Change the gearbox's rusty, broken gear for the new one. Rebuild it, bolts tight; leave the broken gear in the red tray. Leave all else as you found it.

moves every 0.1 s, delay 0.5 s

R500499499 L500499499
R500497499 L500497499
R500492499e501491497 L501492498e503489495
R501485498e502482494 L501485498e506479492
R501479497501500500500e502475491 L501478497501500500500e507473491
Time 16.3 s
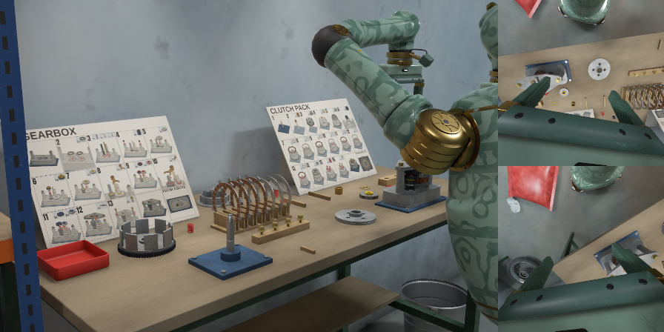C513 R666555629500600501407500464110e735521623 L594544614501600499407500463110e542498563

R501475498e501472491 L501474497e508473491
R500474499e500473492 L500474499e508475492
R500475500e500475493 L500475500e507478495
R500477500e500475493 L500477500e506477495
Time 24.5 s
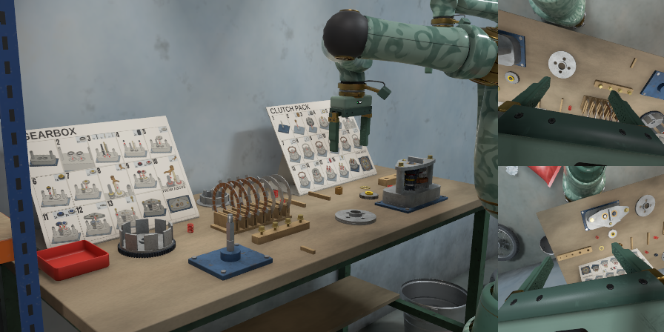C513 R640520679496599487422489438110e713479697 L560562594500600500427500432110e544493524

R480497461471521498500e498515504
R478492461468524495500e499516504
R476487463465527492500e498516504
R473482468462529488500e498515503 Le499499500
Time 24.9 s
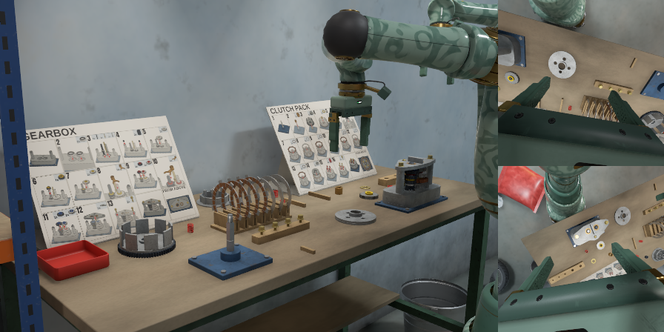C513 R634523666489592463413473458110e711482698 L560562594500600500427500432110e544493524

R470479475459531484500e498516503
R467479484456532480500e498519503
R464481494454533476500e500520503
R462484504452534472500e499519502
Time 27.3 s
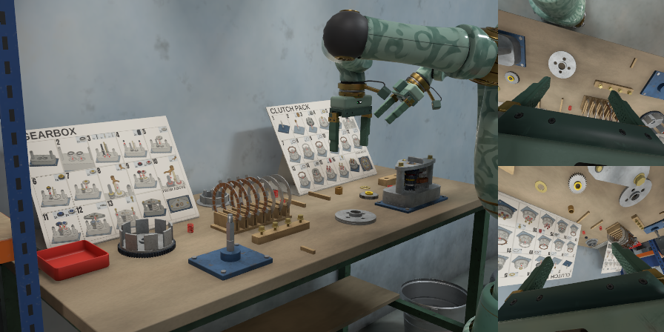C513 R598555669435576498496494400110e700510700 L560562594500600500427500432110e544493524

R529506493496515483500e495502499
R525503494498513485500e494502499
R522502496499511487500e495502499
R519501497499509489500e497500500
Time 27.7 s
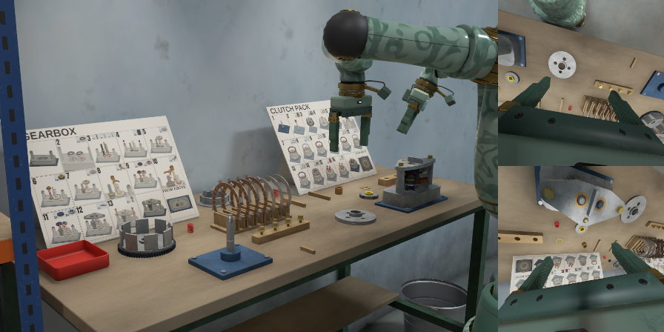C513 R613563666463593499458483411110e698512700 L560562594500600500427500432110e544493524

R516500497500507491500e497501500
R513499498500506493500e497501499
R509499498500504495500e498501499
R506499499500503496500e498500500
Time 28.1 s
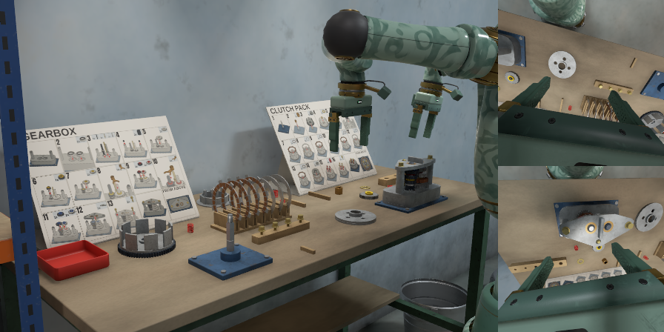C513 R625565663486599499437490423110e696513699 L560562594500600500427500432110e544493524

R504500499e498500500
Re500500500
hold
hold
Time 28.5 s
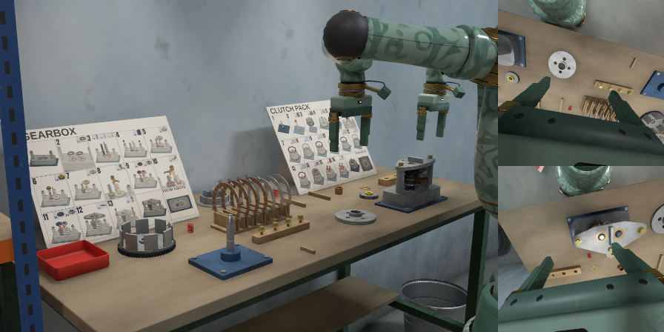C513 R631565662497600500428498430110e696513699 L559562594500600500427500432110e544493524

hold
R499509501500501500460
R498518501500501500460
R498522501500501500460
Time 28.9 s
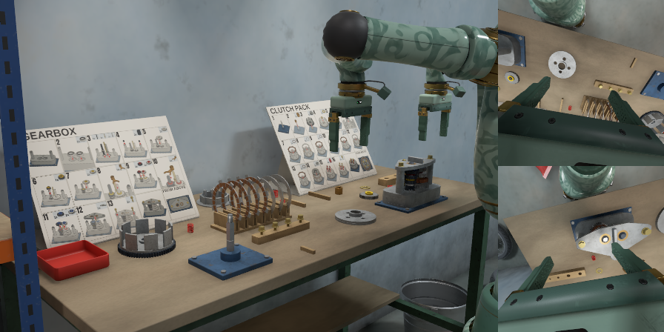C513 R633566662500600500427500432110e695513699 L559562594500600500427500432110e544493524

R498520501501501500460
R499517500501500500466
R500514499
R500511500
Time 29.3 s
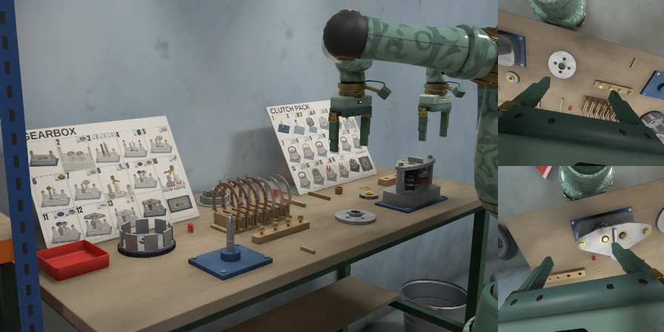C513 R632568662500600500426500432086e695516699 L560562594500600500427500432110e544493524

R500510500
R500506500
hold
hold
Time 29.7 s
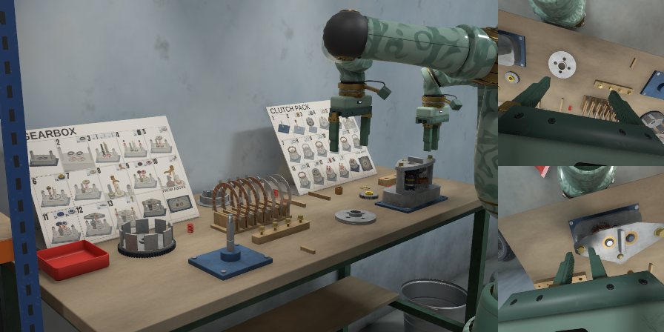C513 R632577663501600500426501433028e695521698 L560562594500600500427500432110e544493524

R501499499500500500472
hold
hold
R500500500
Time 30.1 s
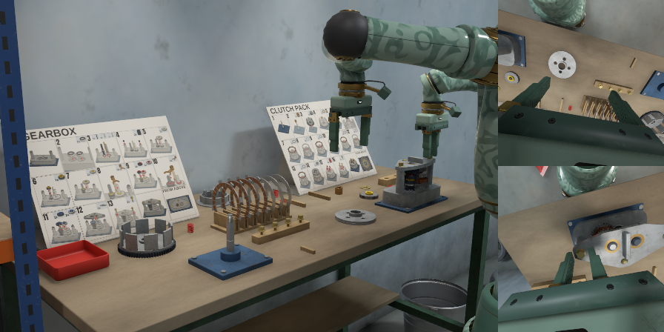C513 R631580663500600500426501433028e695523697 L560562594500600500427500432110e544493524

hold
hold
R500500500500477501500e502508498
R500500500499453501500
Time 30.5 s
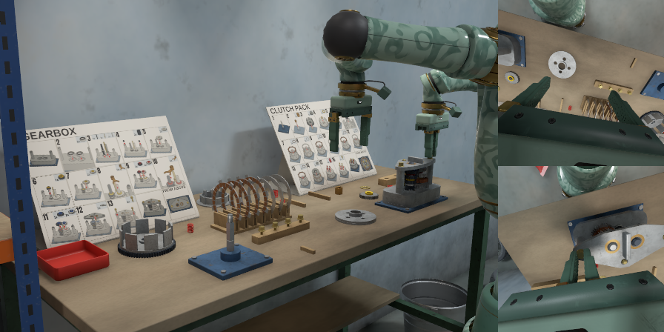C513 R632580663500600500426501433012e695522697 L560562594500600500427500432110e544493524

R500500500499443501500
R500500500500442501500
R500500500500442501500e501513496
R500500500500442501500
R500500500500442501500
R500500500500442501500e501512495
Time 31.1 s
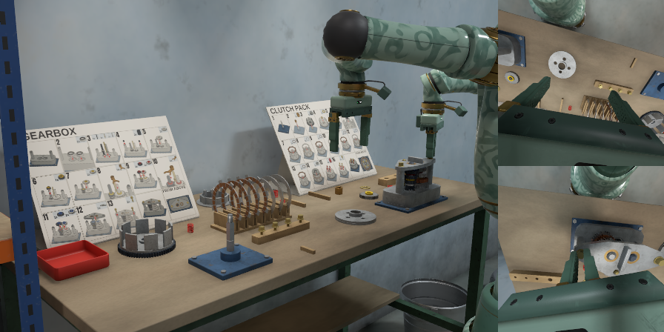C513 R632580663500600500482500402012e696526697 L560562594500600500427500432110e544493524

R500500500500442501500
R500500500500442501500
R500500500500442501500e501513494
R500500500500442501500
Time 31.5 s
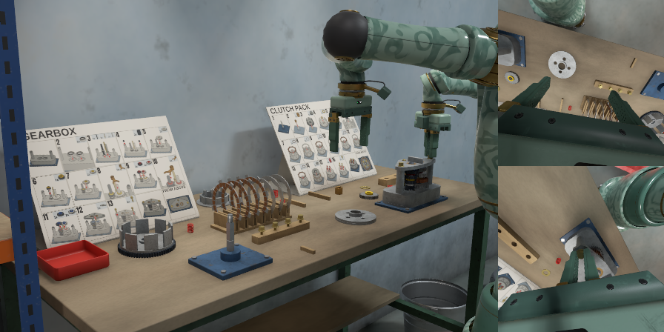C513 R632580663500600500563500422012e696530695 L560562594500600500427500432110e544493524

R500500500500442501500e501514494
R500500500500443501500
R500500500500443501500e501515493
R500500501500442501500
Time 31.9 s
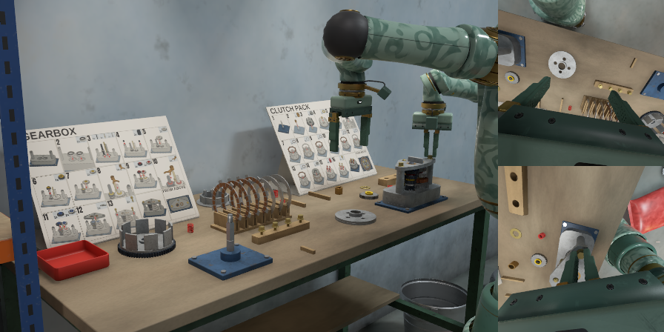C513 R631580663501600500600499496012e697535693 L559562594500600500427500432110e544493524

R501500501500442501500e501516491
R501500501500442501500
R501500501500442501500e501508495
R501500501500442501500e501502498
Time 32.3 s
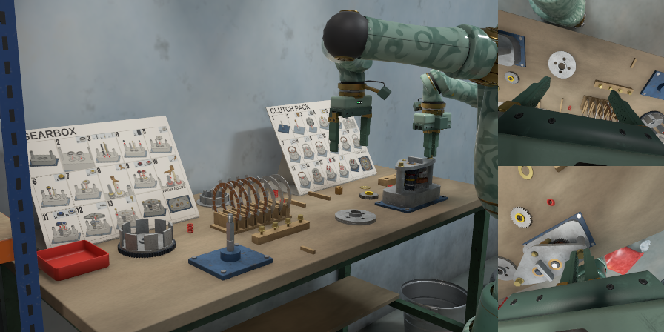C513 R631580663501600500569499573012e697541691 L559562594500600500427500432110e544493524

R501500501500442500500
R501500501500446500500
R501500501500466500500
hold
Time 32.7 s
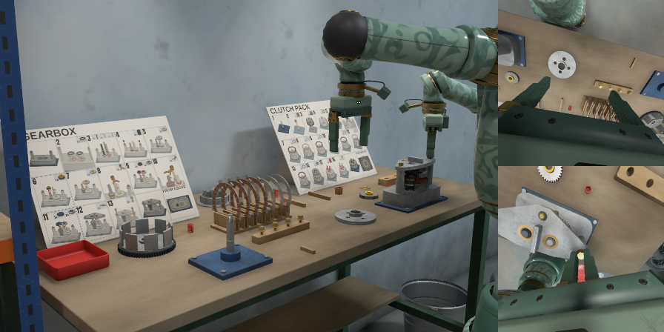C513 R631580663500600500490500599012e697546688 L559562594500600500427500432110e544493524

hold
R501500501500500500500
hold
hold
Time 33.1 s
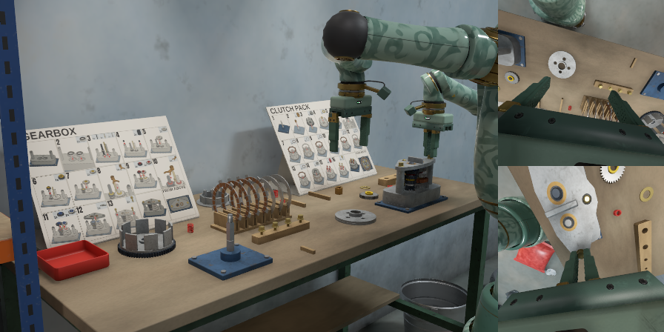C513 R631580662500600500435500576012e697548686 L559562594500600500427500432110e544493524

R501500501500501500510
hold
hold
hold
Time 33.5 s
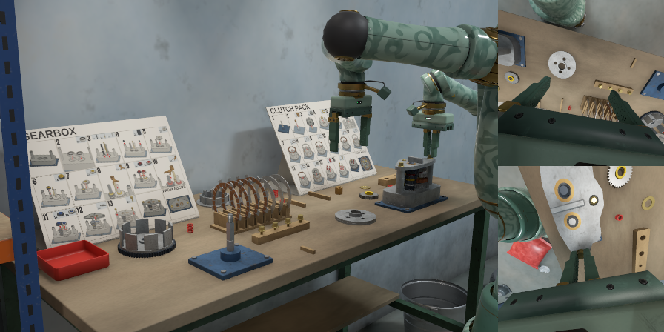C513 R631580662500600500433500574012e697548686 L559562594500600500427500432110e544493524

R500499499500504500500
R500499500500524500500
R500500500501546500500
R500500500500557499500
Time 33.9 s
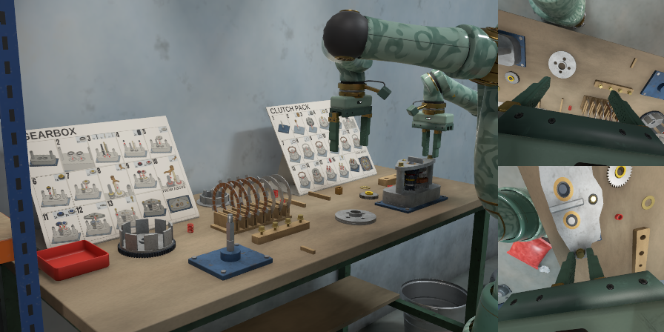C513 R632580663500600500433500574022e697548686 L560562594500600500427500432110e544493524

R500499499500559500500e500486508
R501499500500559500500
R501499499500559500500
R500499499500559500500e499488506
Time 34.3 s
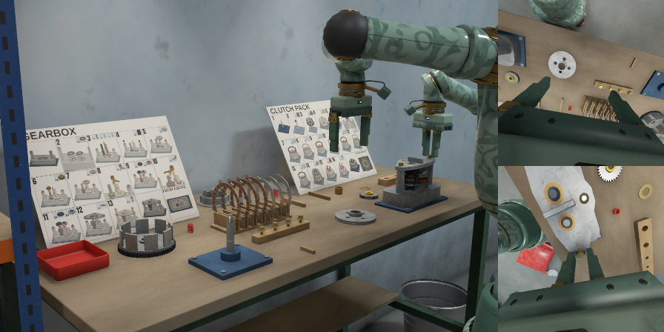C513 R631580663500600501462499593022e697545688 L560562594500600500427500432110e544493524

R500500500500559499500
R500500500500559499500
R500499500500559500500
R501499499500559500500e499490504
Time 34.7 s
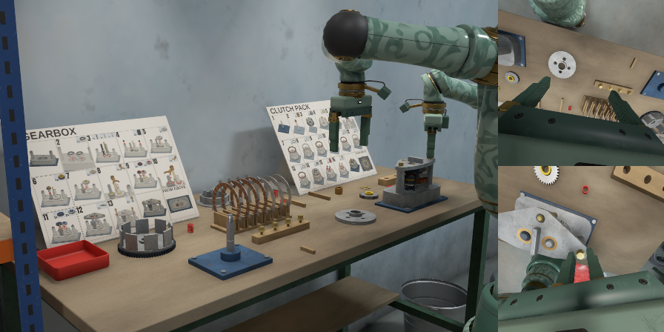C513 R632580663500600501556500583022e697539692 L560562594500600500427500432110e544493524

R501499499500559500500
R500499500500559499500
R500499500500559499500
R500500500500559500500e499490503
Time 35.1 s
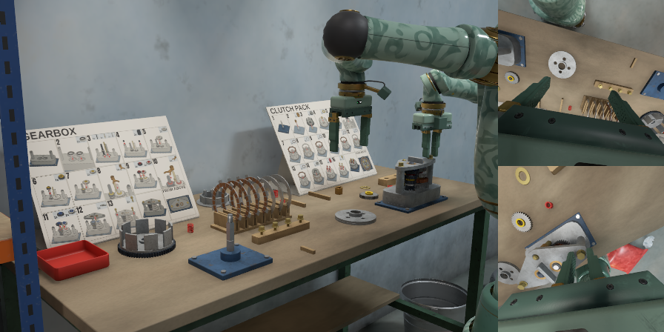C513 R631580663500600501599500510022e697533694 L560562594500600500427500432110e544493524

R500500499500559500500
R501500499500559499500
R500499500500559499500
R500499500500559500500e500492502
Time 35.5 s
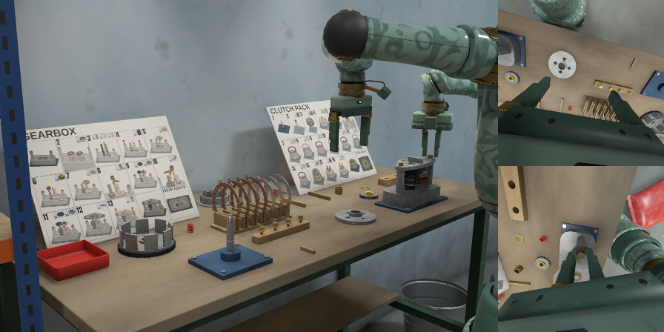C513 R631580663500600501579500438022e696528696 L560562594500600500427500432110e544493524

R500499499500559500500
R501500499500559500500
R500500500500559500500
R500499500500559500500
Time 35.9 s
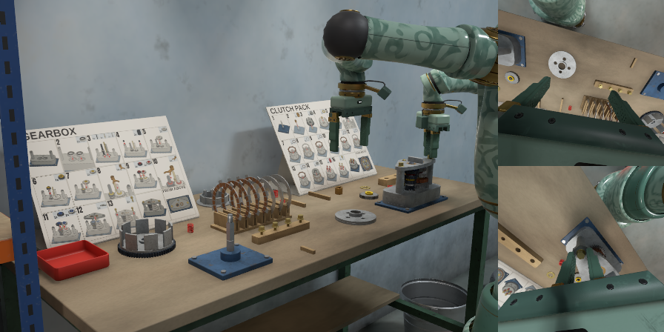C513 R631580663501600500492501400022e695523697 L559562594500600500427500432110e544493524

R500499500500555500478
R501499499499534500500e499497500
R500499499499513500500
hold
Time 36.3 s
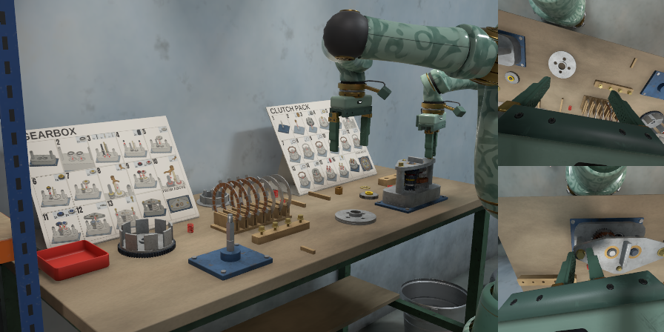C513 R631580663500600500419500442022e695519698 L560562594500600500427500432110e544493524

R500499499500495500500
R500499499500475500500
R500499499500454501500
R500499499500443501500
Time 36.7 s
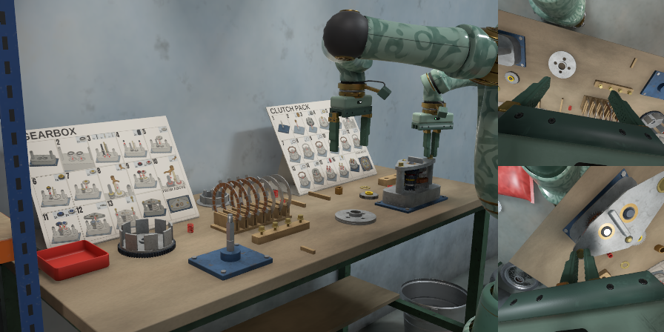C513 R632580663500600500402500481012e694517699 L560562594500600500427500432110e544493524

R500499499500440501500e502512498
R500499499500440500500
R500499499500441500500
R500499499500441501500
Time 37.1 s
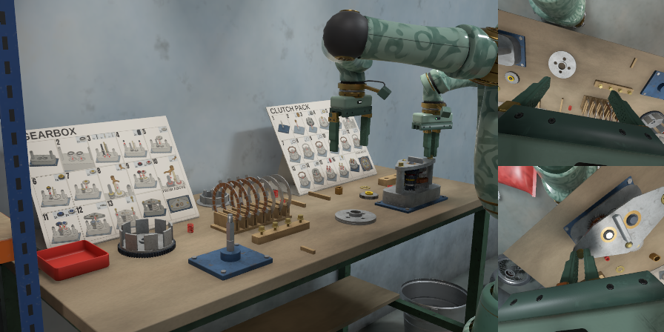C513 R631580663500600500414500449012e695518698 L559562594500600500427500432110e544493524

R501499499499441501500e503514496
R501499500500441500500
R500499500500441500500
R500499500500441501500
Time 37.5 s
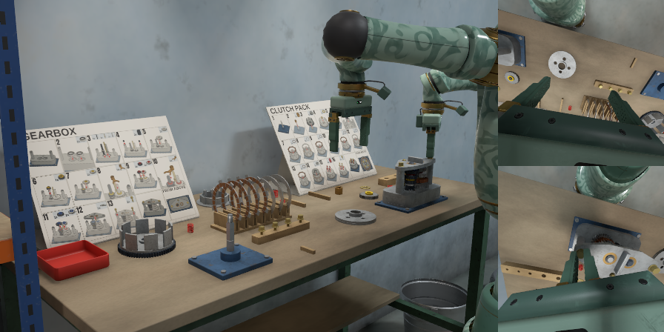C513 R631580663500600500496500400012e695522698 L560562594500600500427500432110e544493524

R500499500500441501500
R500499500500441501500e502513495
R500499500500441501500
R500499500500441501500
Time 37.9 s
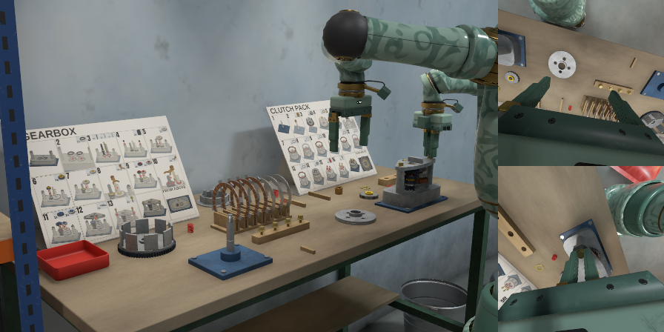C513 R631580663501600500566500425012e696527696 L559562594500600500427500432110e544493524

R500499500500441501500e501513495
R500499500500441501500
R499499500500441501500
R499499500500441501500e501515493
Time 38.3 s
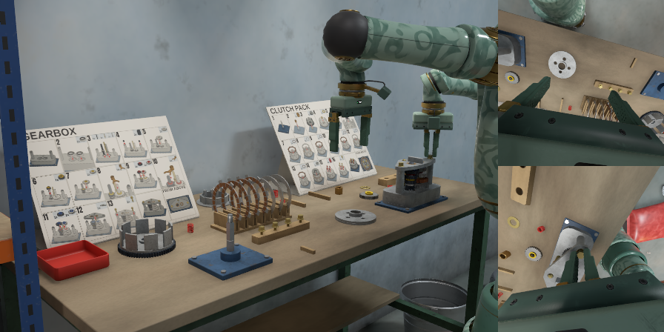C513 R632580663500600500599500513012e696532694 L560562594500600500427500432110e544493524

R499499500500441501500
R499499500499441501500
R499499500499441501500e500516491
R499499500500441501500
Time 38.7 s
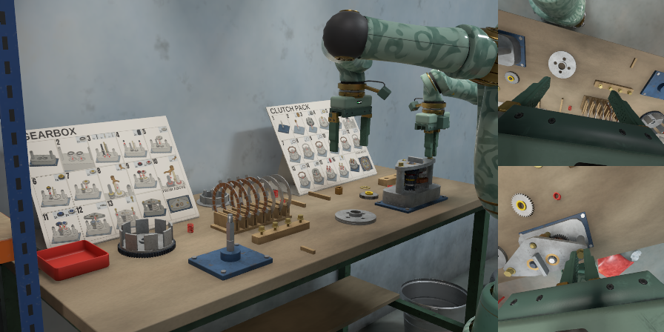C513 R632580663500600501562499578012e697537692 L560562594500600500427500432110e544493524

R499499500500445501500
R499499500500465501500
hold
hold
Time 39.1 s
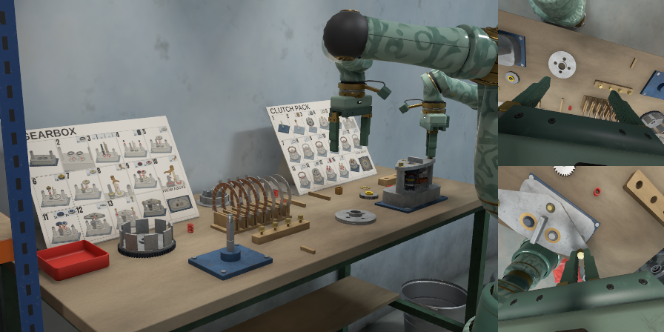C513 R632579663501600500470500595012e697543689 L560562594500600500427500432110e544493524

hold
R499500499500500501510
hold
hold
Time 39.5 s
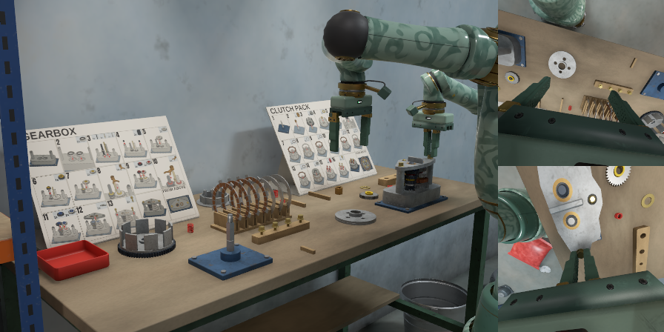C513 R632579663500600501433500575012e697546687 L560562594500600500427500432110e544493524

hold
R501499500500514500500
R501499500500537499500e501492505
R500499500500553500500
R500500499500558500500
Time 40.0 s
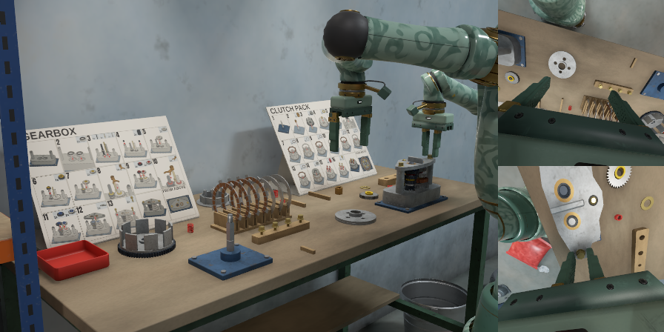C513 R631579663499600501433499574022e697547687 L559562594500600500427500432110e544493524

R501499500500559500500e500486508
R501499500500559500500
R500500500500559500500
R500500500500559500500
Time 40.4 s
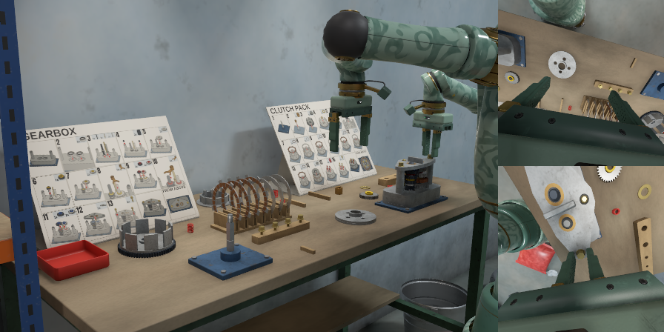C513 R631579663500600501463499593022e697544689 L560562594500600500427500432110e544493524

R500499500500559500500e499489505
R501499499500559499500
R501499499500559499500
R500499500500559500500
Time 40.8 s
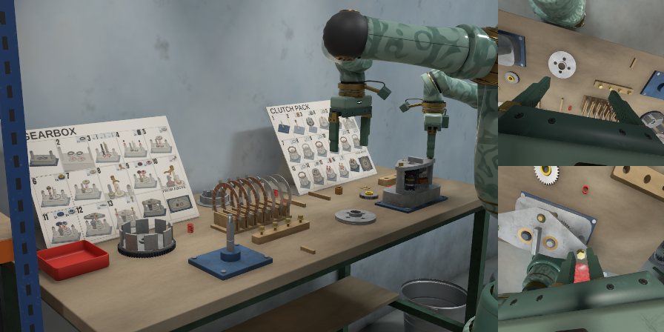C513 R631579663500600501556499583022e697538692 L560562594500600500427500432110e544493524

R500499500500559500500e500491504
R501500500500558500500
R501500500500559500500
R500499499500559500500
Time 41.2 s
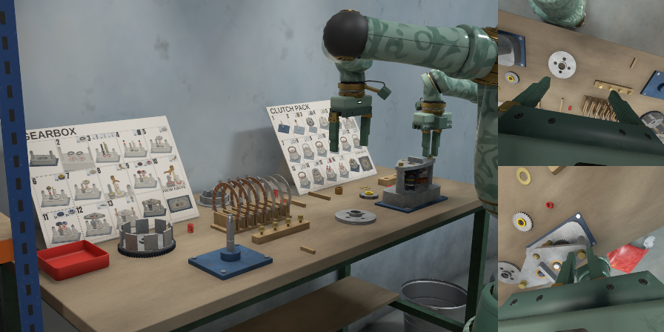C513 R631579663500600501598499520022e696532695 L560562594500600500427500432110e544493524

R500499499499559499500
R500499500499559499500e499491502
R500500500500559499500
R501500499500559500500
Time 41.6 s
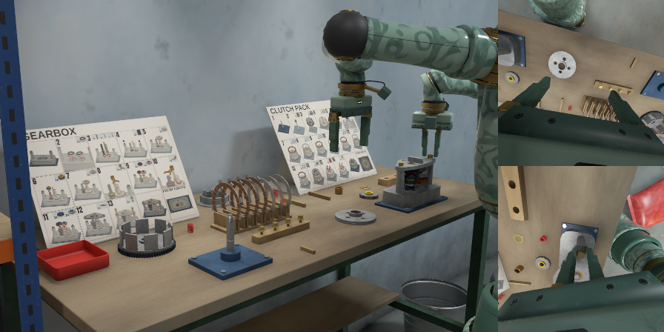C513 R632580663500600501579500439022e696527696 L560562594500600500427500432110e544493524

R501499499500559500500
R500499500500559499500
R500499500500559499500e498492501
R500499500500559500500
